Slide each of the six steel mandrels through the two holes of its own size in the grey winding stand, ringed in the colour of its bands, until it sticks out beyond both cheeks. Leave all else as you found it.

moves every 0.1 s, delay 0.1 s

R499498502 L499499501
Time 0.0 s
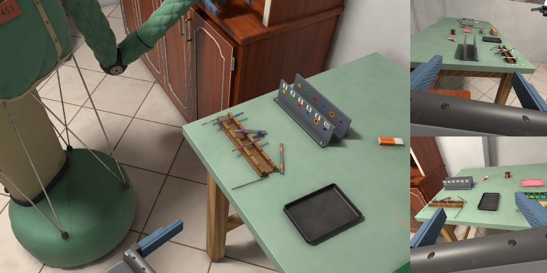C547 R503619307571517568570492429110e361673304 L525642524542507409409512459110e407719558

R501499507
R505500515499501501500
R510503528498501503500
R514504540496502505500 L500499502
R517506549495503507500
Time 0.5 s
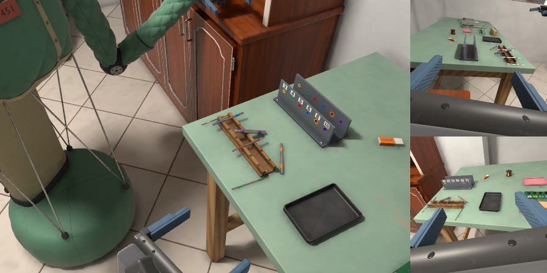C547 R507621315571520567569493428110e362673304 L524642524542507409409512459110e407719558

R518507552495503508500e516495499
R518508552494503509500e521494500
R518508553493504510500e526492499
R518508553493505511500e530490499
R518508552493505512500e535490502
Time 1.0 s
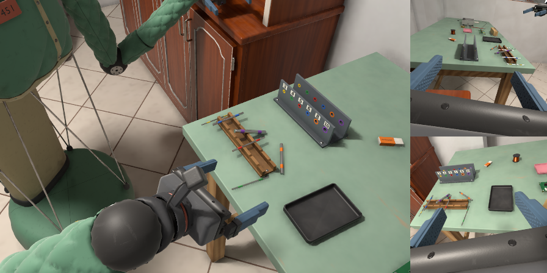C547 R517625341571538559565496424110e369670303 L525642524542507409409512459110e407719558

R518508551492504512500e540490505 L499499501
R517508551492504512500e544491508
R517508551492505512500
R517507551492505512500
R517507551492505512500
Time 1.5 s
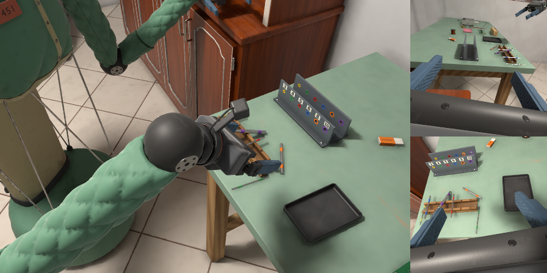C547 R527631368564561547559499419110e389665305 L525643524542507409409512459110e407719558

R516507551493504511500
R516507551493504511500e552493527
R516507550493504511500e552492531
R516507550493504510500e550491532
R516507552494504509500e549490534
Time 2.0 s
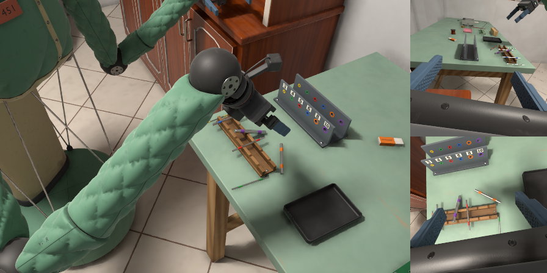C547 R537635395553578533552500415110e416660316 L525643524542507409409512459110e407719558

R516507549495503508500e544492535
R515505546496502507500
R512503536497502505500
R507502525
R503500513499501501500
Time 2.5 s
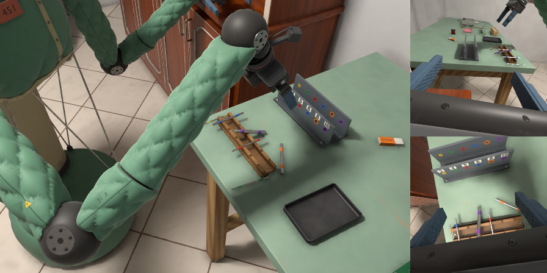C547 R545639418544586524548500412110e437655333 L525643525542507409409512459110e407719558

hold
hold
hold
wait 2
R498497499
hold
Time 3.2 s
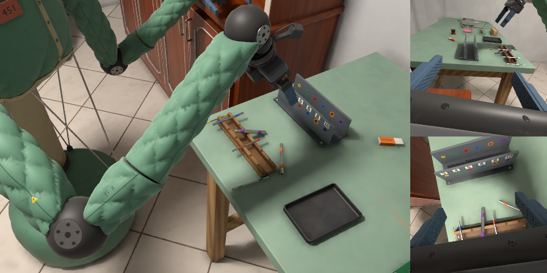C547 R546639420544587524548500412110e440654335 L525643525542507409409512459110e407719558

R498497499
hold
hold
R493504498500500501460
R487511496499502502460
R477520493498504505460
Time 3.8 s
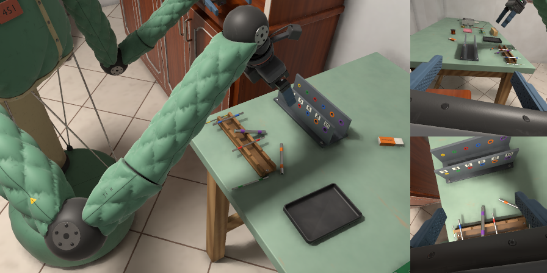C547 R544640419543587523547500412102e439654335 L525643524542507409409512459110e407719558

R469527491497506507460
R462532489496508509460e481517494
R461533489495509510460e483508488
R468531490495508510460e488495483
R478526492496507509473e492495487
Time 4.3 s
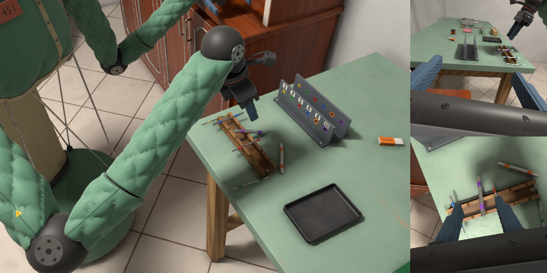C547 R527656415533594512536500407040e430660330 L525643525542507409409512459110e407719558

R487518496
R494511499499502503500
R498505500
hold
hold
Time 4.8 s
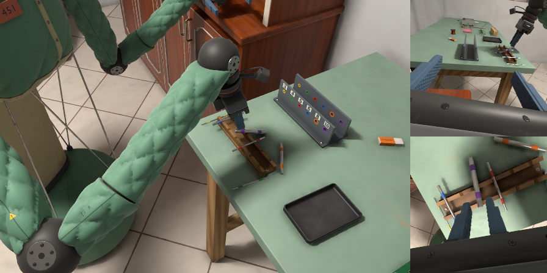C547 R523664414526596508531500405024e428660327 L525643524542507409409512459110e407719558

hold
R499498499
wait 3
R498504500500499500500
R498509500
R499512499500499499500
R499511499
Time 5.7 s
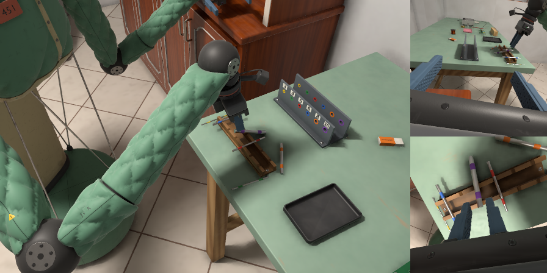C547 R523666414526596508531500405024e427660326 L525643524542507409409512459110e407719558

R499509499
R499506499
R499503499
hold
R499500500
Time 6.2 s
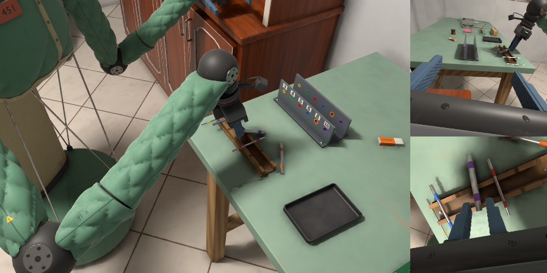C547 R523671413527596508532499405024e425662326 L525643524542507409409512459110e407719558

R499500500
hold
R498499499501500500476
hold
R499498499500500500500
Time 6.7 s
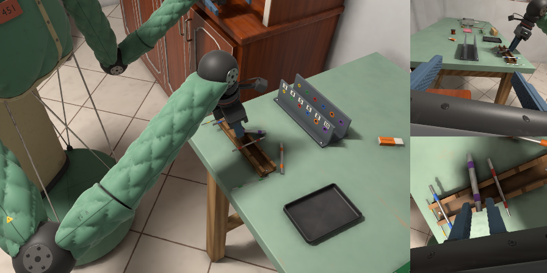C547 R523671413527596509532500405020e425663326 L525643524542507409409512459110e407719558

R499498500
hold
hold
hold
R500492499501499499500
R503485498502498497500
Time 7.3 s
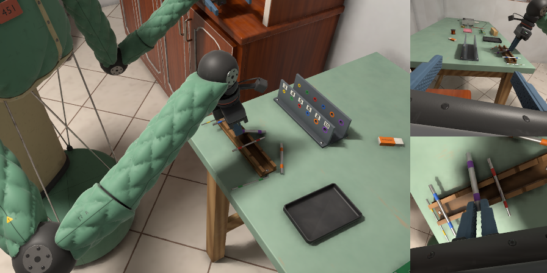C547 R523671413526596509532500405009e425662326 L525643524542507409409512459110e407719558

R513481493503496493500
R524483488504495489500
R535491482505495488500
R542500479506495488500
R546506479506494488500
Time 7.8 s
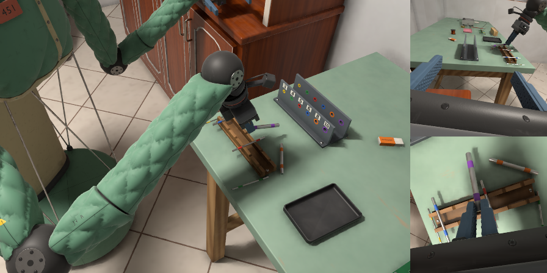C547 R532665409537591516538500408009e424660323 L525643524542507409409512459110e407719558

R545509481505495488500e498508505
R540508486504495489500e501509509
R534506492504496491500
R523502498503497493500
R515500502502498495500
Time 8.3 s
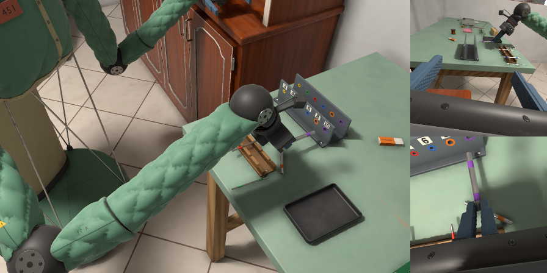C547 R554669401551582527547500412009e423663325 L525643524542507409409512459110e407719558

R508499503
R504498502
R501498501
hold
hold
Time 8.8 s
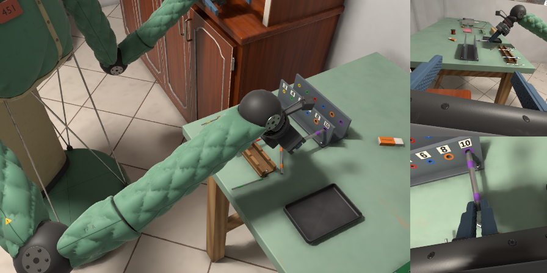C547 R559669402554579530548500413009e425663327 L525643524542507409409512459110e407719558

R499498500
R501499500
R502499501
R502498501
R502498502
R502498502
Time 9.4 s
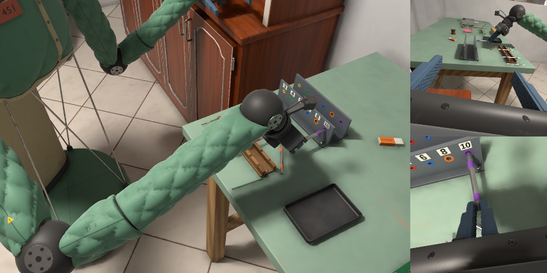C547 R560669402553579530549500413009e425663327 L525643524542507409409512459110e407719558

hold
hold
hold
R499499500
R497499499
R496498499
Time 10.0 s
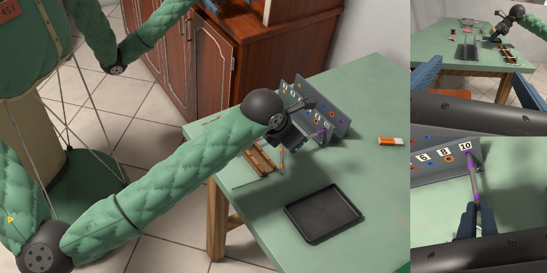C547 R560669402553579529549500413009e426663328 L525643525542507409409512459110e407719558

hold
hold
R499498499
R500498500
R501498501
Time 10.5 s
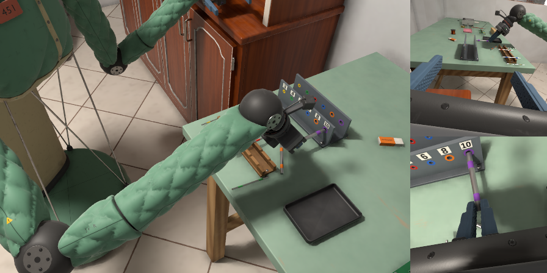C547 R560669402554579530548500413009e425663327 L525643524542507409409512459110e407719558

R502498501
R502498501
R501498501
hold
hold
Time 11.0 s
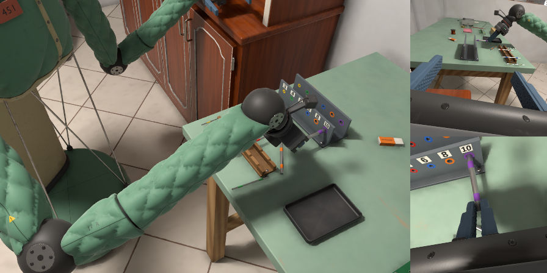C547 R561669403554579530548500413009e426663328 L525643524542507409409512459110e407719558

hold
R501499501
R505499504501500499500
R510499506
R513498507
R514498508
R514498509
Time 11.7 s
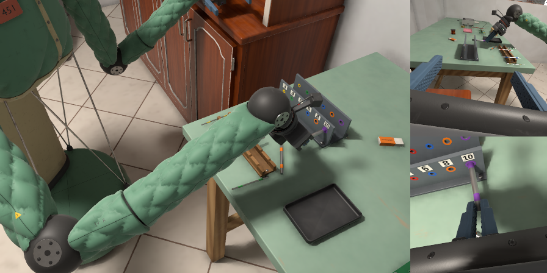C547 R565669405554579530549500413009e429663331 L525643525542507409409512459110e407719558

R512498507
R510498506
R507498504
R504498503
R503498502
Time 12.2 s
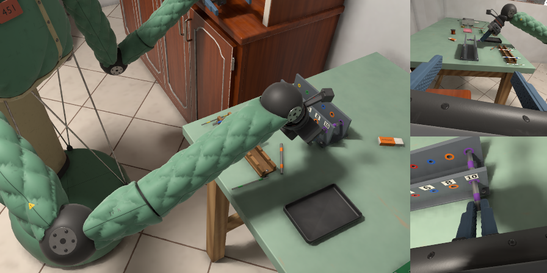C547 R572669409554579530549500413009e435661335 L525643524542507409409512459110e407719558

R503498502
hold
R500498500
hold
hold
R503498502
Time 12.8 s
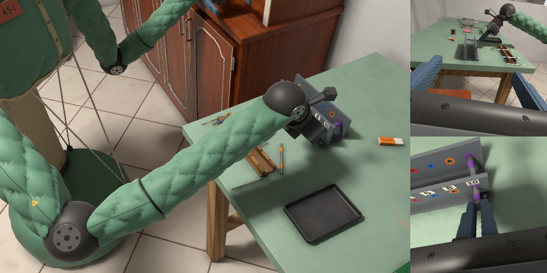C547 R573669409554579530549500413009e436661336 L525643524542507409409512459110e406719558

R508498505
R509498506
R507498504
R504498502
R502498502500500500513
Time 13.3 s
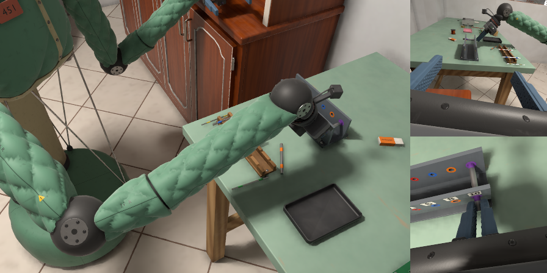C547 R577669412554579530548500413009e439660339 L525643524542507409409512459110e407719558

R501498501
hold
hold
hold
hold
R493493497499500501500
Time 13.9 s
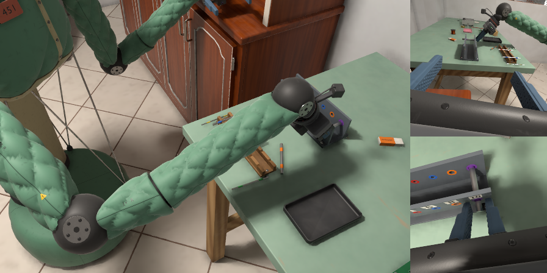C547 R578669412554579530548500412022e440659340 L525643524542507409409512459110e406719558

R485488494498500502500
R470485490498500504500
R456486488497500506497
R447489487497500506500
R443493488497500506500e476504477
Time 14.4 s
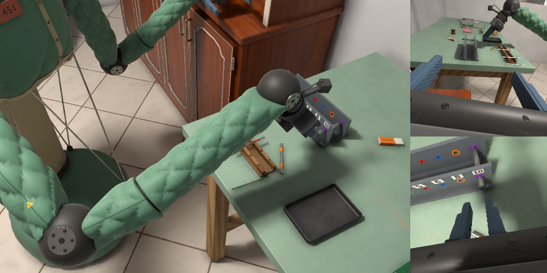C547 R564664408549583527548500412022e436658333 L525643524542507409409512459110e406719558

R442497488497500506500e474506478
R441498489497499506500
R441501489497499506500
R444503489497500506500
R450506491497500506500
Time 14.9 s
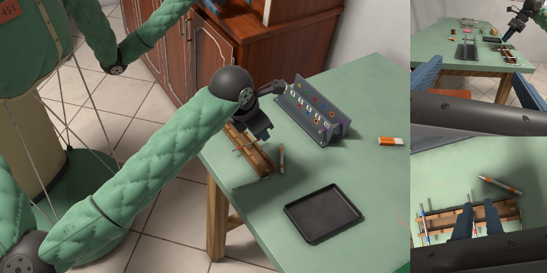C547 R535663403541588522549499413019e421659320 L525643524542507409409512459110e407719558

R460509493497500506500
R476510496498500505500
R489509498499500503500
R497506499
hold
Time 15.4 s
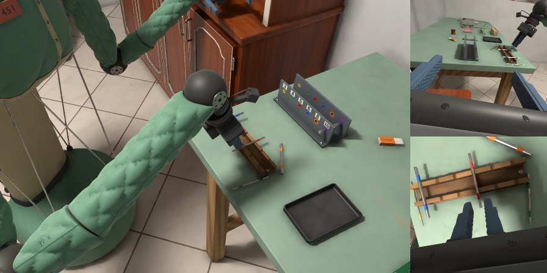C547 R521668401535592519548500412019e412660314 L525643524542507409409512459110e407719558

hold
hold
R499503500
R500509501
R500513501
R500512500
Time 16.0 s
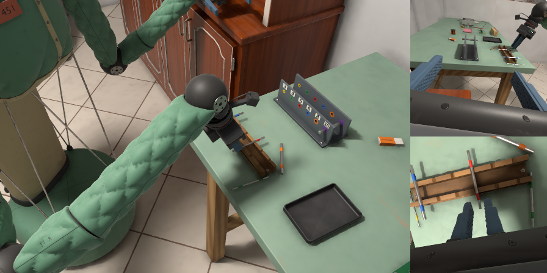C547 R521671401534592519548500412019e411661314 L525643524542507409409512459110e407719558

R500509500500500500500
R500505500
R500503500
R499501499
hold
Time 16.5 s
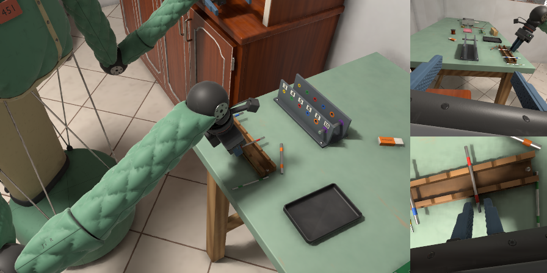C547 R522676401534592519548500412019e410663315 L525643524542507409409512459110e407719558

hold
R499499500
R499499500500500500481
hold
hold
hold
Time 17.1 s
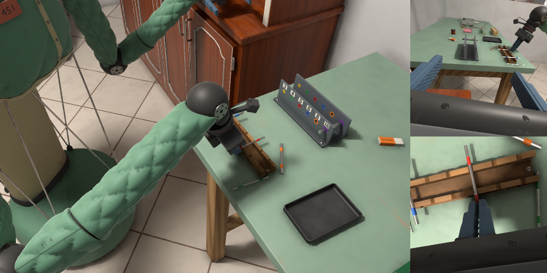C547 R522676401534592519548500412003e410663315 L525643524542507409409512459110e407719558

hold
hold
R500491500
R502483503
R512479514
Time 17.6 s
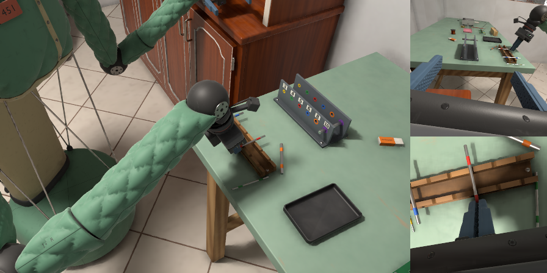C547 R522674401534592519548500412003e410663315 L525643524542507409409512459110e407719558

R523481526
R531490535499500501500
R534498538e540500537
R535502537e537502538 L499498500
R531502529
